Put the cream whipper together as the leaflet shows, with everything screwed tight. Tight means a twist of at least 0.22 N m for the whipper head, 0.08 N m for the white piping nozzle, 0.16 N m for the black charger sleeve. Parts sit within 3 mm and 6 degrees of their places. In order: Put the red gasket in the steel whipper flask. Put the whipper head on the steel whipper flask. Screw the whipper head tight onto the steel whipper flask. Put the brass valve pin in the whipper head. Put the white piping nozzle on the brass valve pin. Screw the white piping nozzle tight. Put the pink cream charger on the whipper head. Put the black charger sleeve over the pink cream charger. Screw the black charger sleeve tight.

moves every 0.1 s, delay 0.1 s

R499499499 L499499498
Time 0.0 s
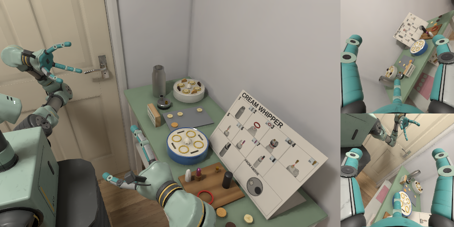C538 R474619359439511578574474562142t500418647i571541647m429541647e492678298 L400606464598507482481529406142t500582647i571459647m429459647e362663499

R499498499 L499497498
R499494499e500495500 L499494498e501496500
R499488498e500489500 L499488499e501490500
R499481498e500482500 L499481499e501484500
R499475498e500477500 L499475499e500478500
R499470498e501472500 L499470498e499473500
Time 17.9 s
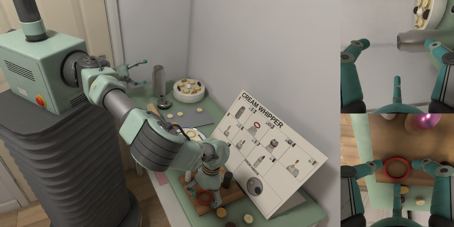C538 R534694377500600500600500500066t500458643i535520643m464520643e491590342 L461650541585509552519586453119t500568647i559466647m441466647e347674511

R499505500
hold
hold
hold
R499502499t500503497i496498495m504498495
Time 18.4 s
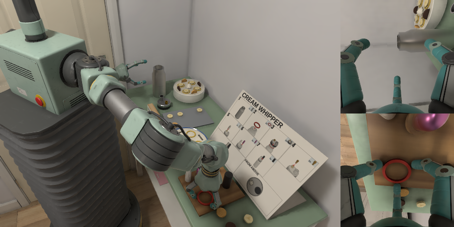C538 R534695377500600500600500500066t500458643i535520643m464520643e492591342 L460650541585509552519586453119t500568647i559466647m441466647e347674511

R498503499t500509494i490495490m511494490
Rt500512492i495498497m505498497
R499501500t500510497i494497499m506497499
R499499500t500503501i497499502m502499502
R499499499
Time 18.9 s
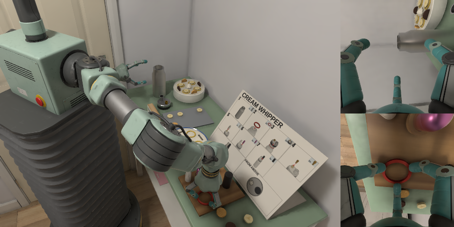C538 R533696377500600500600500500052t500467637i529517638m470517638e493591343 L461650541585509552519586453119t500568647i559466647m441466647e347674511

R499498499
R499496499i498498500
R499493499
R499490499t500504496i497498497m504498497
R498491500t500503497i497498497
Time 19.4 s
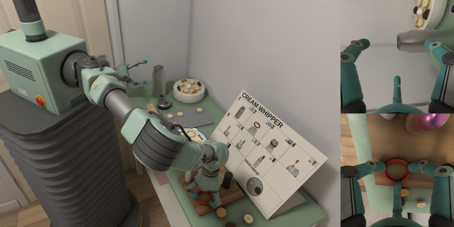C538 R534695377500600500600500500050t500466639i528516638m472516638e492591342 L461650541585509552519586453119t500568647i559466647m441466647e347674511

R498494500t500502498i497498498m503498498
Rt500502498i497498498m503498498
Rt500500497i501501497m499500497
Rt500501496i501501497
Rt500500498i501501498m499501498
Rt500497501i506503503m494504503
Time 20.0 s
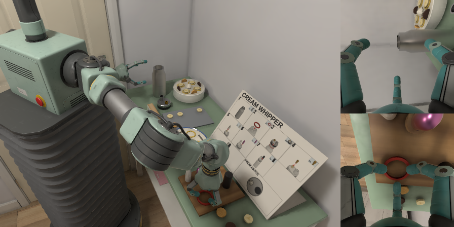C538 R534693377500600500600500500043t500469634i525515633m475514634e492590342 L461650541585509552519586453119t500568647i559466647m441466647e347674511

Rt500493508i510506511m490506511
R498497500t500491510m491505510
R499496500
Rt500495504
R499497499t500498501
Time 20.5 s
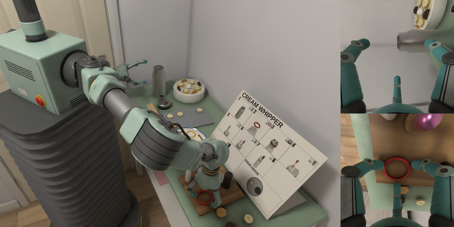C538 R533693377500600500600500500064t500461642i535521643m465520643e492590342 L461650541585509552519586453119t500568647i559466647m441466647e347674511

R499496499t500500499
R498492499t500500499
R498486500
R498478500
R499473500
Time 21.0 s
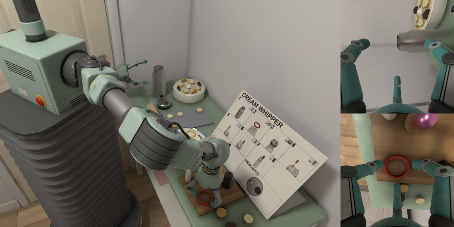C538 R534691377500600500600500500066t500460643i535521644m465520643e491588341 L461650541585509552519586453119t500568647i559466647m441466647e347674511

R499474500
R499480500e495494497
hold
hold
hold
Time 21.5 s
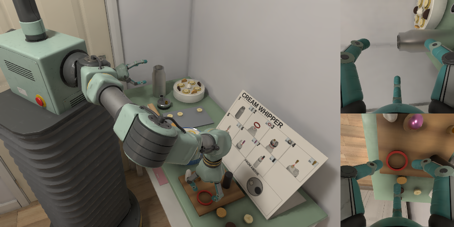C538 R533682377500600500600500500066t500459643i535521644m465520643e488585340 L461650541585509552519586453119t500568647i559466647m441466647e347674511

hold
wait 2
R498497500
R497497500
hold
hold
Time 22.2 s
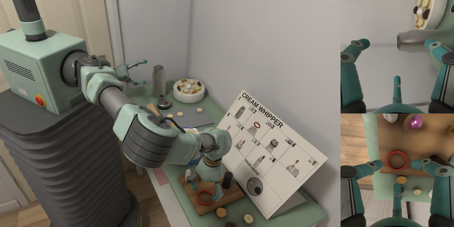C538 R533682377500600500600500500066t500459643i535521644m465520643e488585340 L461650541585509552519586453119t500568647i559466647m441466647e347673511

hold
R499503499
R499509499
R499519500
R498526500
R498525500e510515506
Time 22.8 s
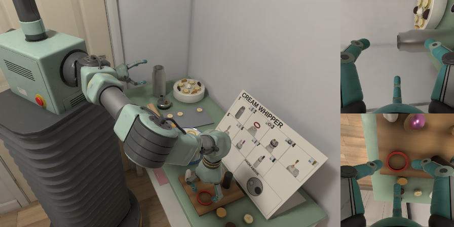C538 R533685377500600500600500500066t500459643i535521644m465520643e489586340 L461650541585509552519586453119t500568647i559466647m441466647e347673511

R499520500
R499514500
R498511499
R498509499
R499506500
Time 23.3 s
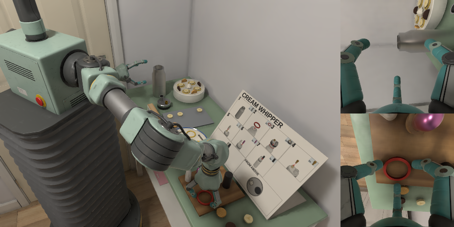C538 R533694377500600500600500500066t500459643i535521644m465520643e492590342 L461650541585509552519586453119t500568647i559466647m441466647e347674511

R499503500
Ri501500500
hold
Rm500501500
hold
Ri502501501
R498502499t500505495i493496490m507496490
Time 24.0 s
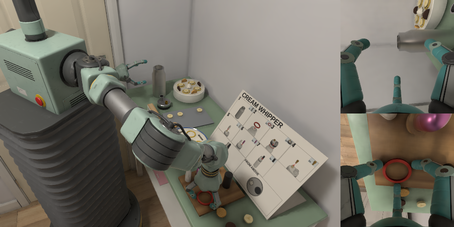C538 R533695377500600500600500500065t500459643i535520643m464520643e492590342 L461650541585509552519586453119t500568647i559466647m441466647e347674511

R498503499t500511491i490494490m510494490
Rt500512494i495497499m505497499
R499500500t500503500i497498502m504498502
Rt500500502i498499503m503499503
Rt500500501i497498499m504498499
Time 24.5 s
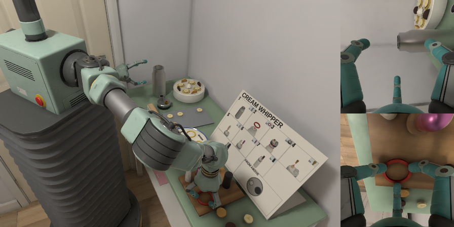C538 R533696377500600500600500500050t500468638i529517638m471517638e493591343 L461650541585509552519586453119t500568647i559466647m441466647e347674511

Rt500502498i495497497m506497497
Rt500504497i494496496m507496496
Rt500505497i493496496m508496496
Rt500506497i492496496m509496496
Rt500507497i491495496m510495496
R498500500t500508497i490494495m511494495
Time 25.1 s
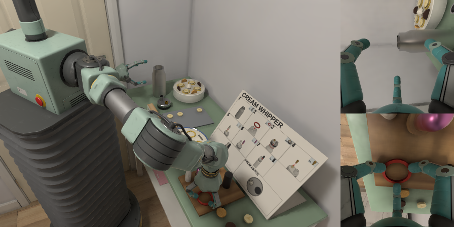C538 R533696377500600500600500500051t500466636i529516636m470516636e493591343 L461650541585509552519586453119t500568647i559466647m441466647e347674511

R498499500
R498497500t500509496i488493494m513494494
R498496500
R498495500t500511495i487492493m514493493
R499493499i486492493m515492493
R499491499t500512495i485491492m516492492
R498490499m517491492
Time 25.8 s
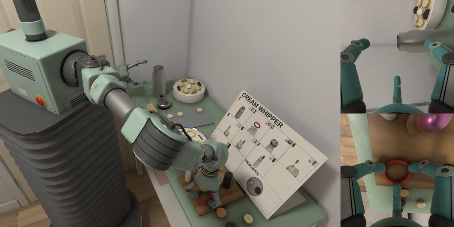C538 R533695377500600500600500500051t500466636i528516636m470516636e492590342 L461650541585509552519586453119t500568647i559466647m441466647e347674511

R498492500t500513494i484490491m518491491
hold
Rt500515493i482489490m520490489
hold
Rt500516492i481488489m521489488
hold
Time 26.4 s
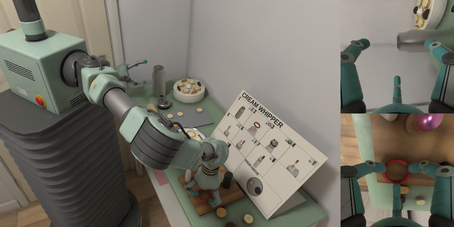C538 R533693377500600500600500500051t500466636i528517636m470516636e492589342 L461650541585509552519586453119t500568647i559466647m441466647e347674511

R499495500
R499489500
R499481500e494495496
R498474499e489492493
R498470499
R498468499
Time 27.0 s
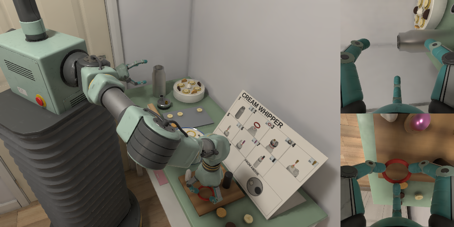C538 R533687377500600500600500500051t500466636i528517636m470516636e490587341 L461650541585509552519586453119t500568647i559466647m441466647e347673511

R498465501
R498462504
R496456511500501500500e491484496
R493449520500502498500e491483497
R490445530500502497500e494484499
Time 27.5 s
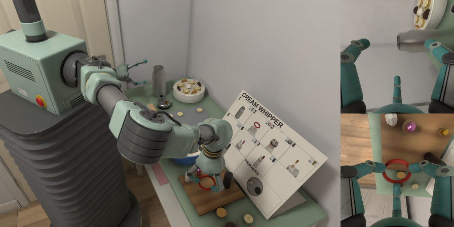C538 R533672379500600500600500499051t500466636i528517636m470516636e485581338 L461650541585509552519586453119t500568647i559466647m441466647e347674511

R487446538499502496500e500484502
R485450546499502495500e508490506
R484455551499503494500m522490488
R483460555500503493500
R482464558501503493500
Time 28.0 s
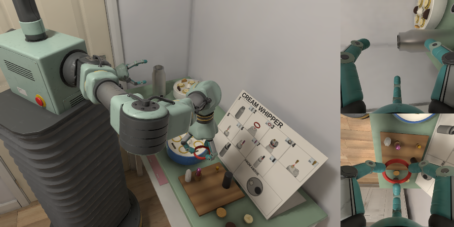C538 R528651396508600498600492496051t500466636i528517636m470516636e486575339 L461650541585509552519586453119t500568647i559466647m441466647e347674511

R480468560502503494500
R480471561503503495500e541511531
R480474562504504496500e546518537
R480477563505504498500
R481479564505504499500
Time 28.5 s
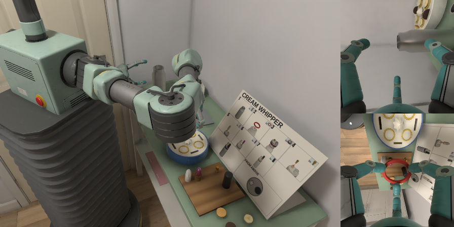C538 R521638422516599501598485491051t500466636i528517636m470516636e500577350 L461650541585509552519586453119t500568647i559466647m441466647e347674511

R480481564505503500500
R480483565505503501500i482487489
R479484565505503502500
R480486566504504502500
R480488566504504502500
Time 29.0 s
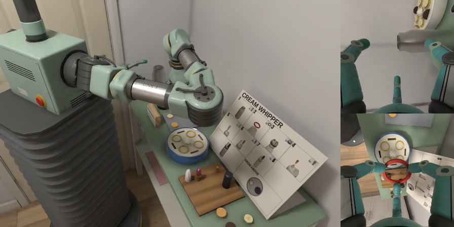C538 R513631449515599507598486485051t500466636i528516636m470516636e521589377 L461650541585509552519586453119t500568647i559466647m441466647e347674511

R479490567504504502500e521512584
R479491566504504502500e513502579
R479492566504503502500e507493574
R479493566504503502500e502492571
R479495566503503502500e499491567
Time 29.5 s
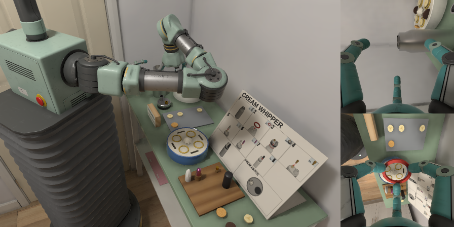C538 R505628478512599511597491478051t500466636i528516636m470516636e530594411 L461650541585509552519586453119t500568647i559466647m441466647e347674511

R480497566503504502500e494494566
R480499566502504503500
R480501567501504503500
R480503567499503504500
R480505567497503504500
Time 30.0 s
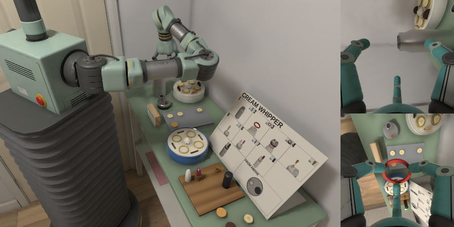C538 R497628506508599513596495473051t500466636i528516636m470516636e527591439 L461650541585509552519586453119t500568647i559466647m441466647e347674510

R480506566496503504500e474496563
R480509566495503504500e469495563
R480512566495503504500
R480516565495502503500
R481521561495502503500
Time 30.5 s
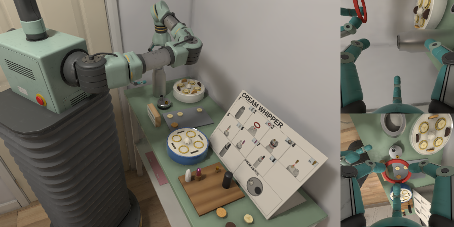C538 R489632534502600505595499469051t500466636i528516636m470516636e516589466 L461650541585509552519586453119t500568647i559466647m441466647e347674510

R483525556497502502500
R487525544498502501500
R491522530
R495516516
hold
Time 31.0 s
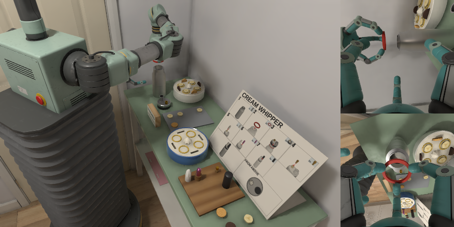C538 R484642554500600499594500466051t500466636i528516636m470516636e499591485 L460650541585509552519586453119t500568647i559466647m441466647e347674510

R499502501
hold
hold
Ri482486489m522491488
hold
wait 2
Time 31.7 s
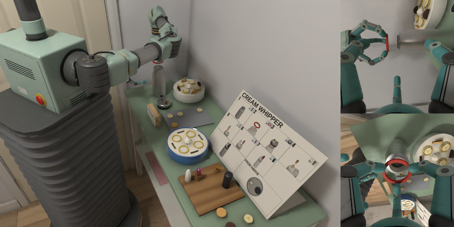C538 R483644556500600500594500467051t500466636i529516636m470516636e498593487 L460650541585509552519586453119t500568647i559466647m441466647e347674510

R500499497
hold
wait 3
R500502499499500500500
R501505499499500501500
R500510499
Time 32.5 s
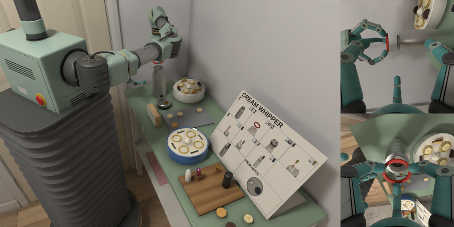C538 R484644555500600500594500466051t500466636i529516636m470516636e498593486 L460650541585509552519586453119t500568647i559466647m441466647e347674510

R500512498
R499512498
R500510498
R500508499
R500506499
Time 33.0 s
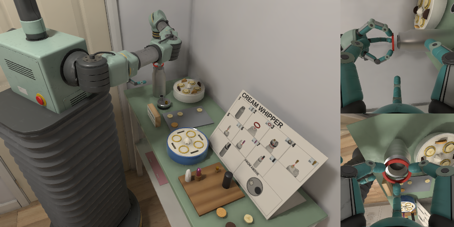C538 R484649555499600499594501467051t500466636i529516636m470516636e498596486 L460650541585509552519586453119t500568647i559466647m441466647e347674510

R499505499500496500500
R499503499500491500500
R499502499500484500500e497502502
R499501499500480500500
R499502498500477500500
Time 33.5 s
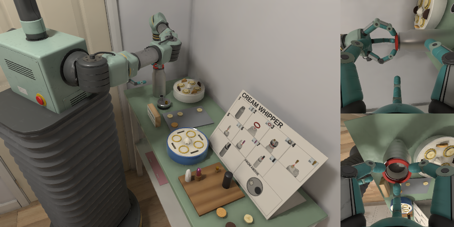C538 R484651555499600499597501474051t500466636i529516636m470516636e498597486 L460650541585509552519586453119t500568647i559466647m441466647e347674510

R499501498500476500500
R499502499500476500500
R499502499500479500500
R499502499500484500500
R499500499501489500500
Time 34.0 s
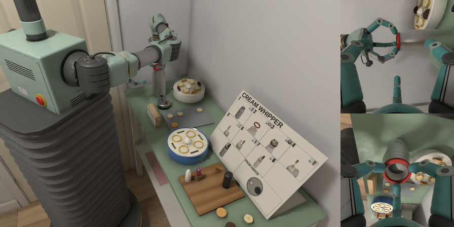C538 R484653555499600499600501508051t500466636i529516636m470516636e498597487 L460650541585509552519586453119t500568647i559466647m441466647e347674510

R499499498501494500500
R499499498501497500500
R499499498
hold
hold
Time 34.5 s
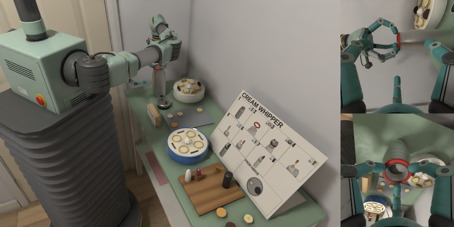C538 R484653555500600500598500518051t500466636i529516636m471516636e498596486 L460650541585509552519586453119t500568647i559466647m441466647e347674510

R499498499t500512495i486489493m517493492
R499497499t500504498i495496498m506497498
R499496499t500499501i500500501m499500501
R499495498t500498502i502501503m498501503
R499495498t500498503
R500495498
R500494499t500499501i502501501m499501501
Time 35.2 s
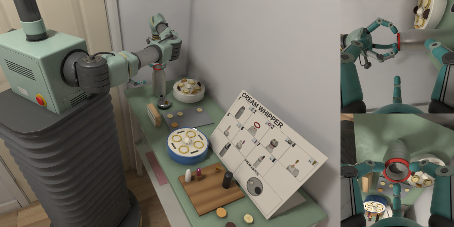C538 R483652555500600500598500518055t500464639i531517639m469517639e498596486 L460650541585509552519586453119t500568647i559466647m441466647e347674510

R499492499t500500499i502501500m499501500
R499489499
R499487499t500498500i501501500m499501500
R499485498t500498501
R499485498e498495501
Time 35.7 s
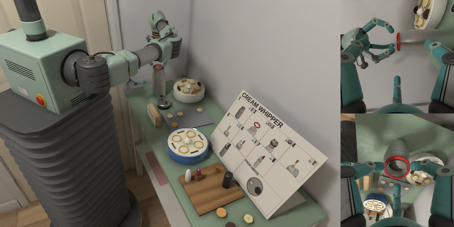C538 R484649555500600500598500518058t500463639i532518639m468518639e498594486 L460650541585509552519586453119t500568647i559466647m441466647e347674510

R499486498
R499488499
hold
hold
hold
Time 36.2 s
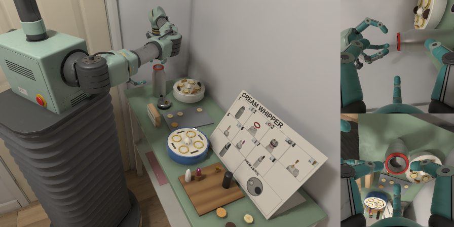C538 R483644555500600500598500518059t500462639i532518639m467518639e498591486 L460650541585509552519586453119t500568647i559466647m441466647e347674510

hold
Rt500498501i502501501m498502501
Rt500488506i511506506m489507506
Rt500472509i524514509m477514509
Rt500463506i531518506m469518506
Rt500469501i528516501m472516501
Ri517510498
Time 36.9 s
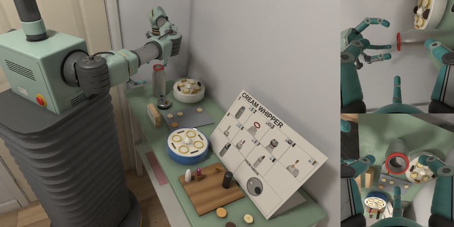C538 R483644555500600500598500518109t500436648i554531648m446531648e498591486 L460650541585509552519586453119t500568647i559466647m441466647e347674510

Rt500492499
hold
Rt500499500i501501500
R500498497500501499500t500508500i495497500m505497500
R501497493501505499500t500513500i489494500m511494500
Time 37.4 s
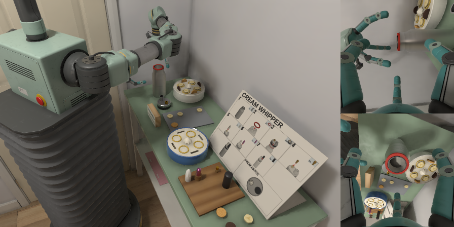C538 R483644555500600500598500518142t500417647i571541646m429541646e498591486 L460650541585509552519586453119t500568647i559466647m441466647e347674510

R502495488502512499500t500512500m510494500
R504493480505524499500t500509500i490494500m510494500
R505493474507534499500t500506500i490494500m510494500
R507494471510543500500t500505500i489494500m510494500
R507495471511548501500t500505499i491495500m509495500
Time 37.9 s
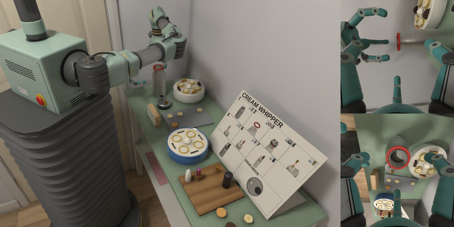C538 R485642550502600504600499495115t500433647i556532647m444532647e504593481 L460650541585509552519586453119t500568647i559466647m441466647e347674510

R507498472511552502500t500507499i496498500m504498500e523516470
R506500473509553503500t500508500i497498500m503498500e519511474
R505503474507553505500t500503500i499499500m501499500e516506477
R504506475505553507500t500503501i490494500m510494500e513510479
R504510477504553508500t500501500i499500500m501499500e511509481
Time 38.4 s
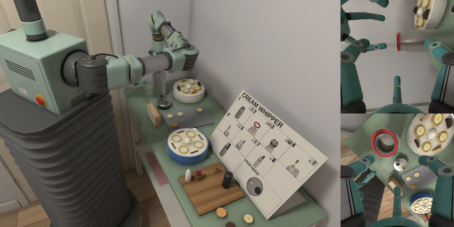C538 R488642539506598516571507430096t500442647i548527647m452528647e514598468 L461650541585509552519586453119t500568647i559466647m441466647e347674510

R505513478503553508500t500503500i496498500m504498500e508512484
R505517480503553508500t500503500i504502500m496502500e507512485
R504521481502553508500t500502500e505518486
R503527484500552509500e503518489
R503533486496548509500
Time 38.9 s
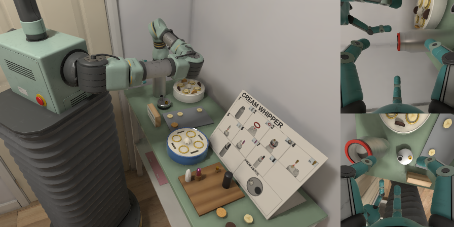C538 R490648530507598516502516401090t500445647i546526647m454526647e518603460 L461650541585509552519586453119t500568647i559466647m441466647e347674510

R503543489490533508500
R502551491487517507500
R500555495489506505500
R499553498
R499542499
